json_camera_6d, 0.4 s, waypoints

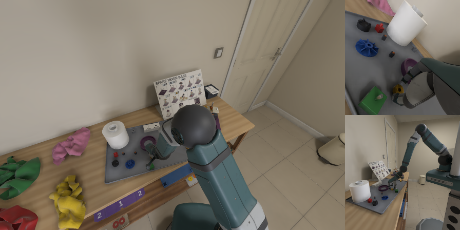R -127 252 818, -2 69 72, -60 -58 54, 10, tips 15 28 124, 16 62 126, 7 44 69. Base. Camera 780, 0 -70 -71
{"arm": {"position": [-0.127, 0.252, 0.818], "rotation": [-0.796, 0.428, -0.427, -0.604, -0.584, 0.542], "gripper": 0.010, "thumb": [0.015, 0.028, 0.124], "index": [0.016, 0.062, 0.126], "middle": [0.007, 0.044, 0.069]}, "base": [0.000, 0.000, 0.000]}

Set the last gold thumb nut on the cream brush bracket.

{"arm": {"position": [-0.115, 0.236, 0.816], "rotation": [-0.815, 0.411, -0.409, -0.580, -0.597, 0.555], "gripper": 0.000, "thumb": [0.016, 0.039, 0.122], "index": [0.017, 0.051, 0.122], "middle": [0.007, 0.044, 0.065]}, "base": [0.000, 0.000, 0.000]}
